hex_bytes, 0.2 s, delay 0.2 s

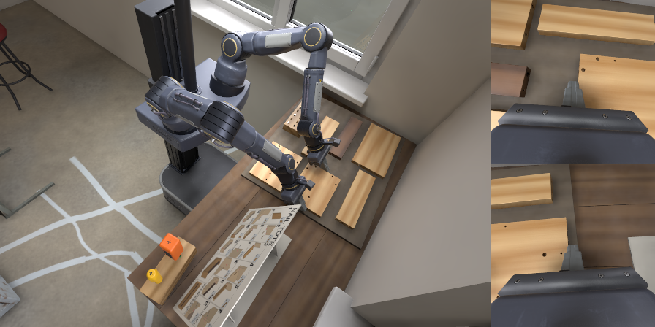R 309 940 408, 50 78 -37, -57 -2 -82, 0. L 430 940 588, 53 79 -31, -53 2 -85, 0. Base. Camera 970, 8 84 53, 100 -9 0

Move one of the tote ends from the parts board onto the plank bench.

839808794800800800FFF839807790800800800FFF800800800
